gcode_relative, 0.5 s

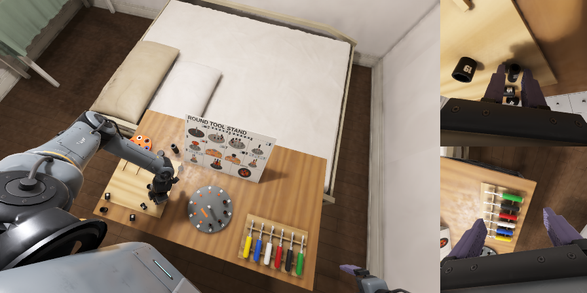R 300 -400 318, 0 0 -100, -71 -71 0, 94. L 87 346 28, -40 16 -90, -38 -92 0, 29. Base. Camera 204 34 1011, 29 22 -93, 61 -79 0

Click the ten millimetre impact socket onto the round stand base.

T2 G91 G1 X-0.3 Y0.4 Z-4.1 A0.0 B-0.5 C0.3 S0.0
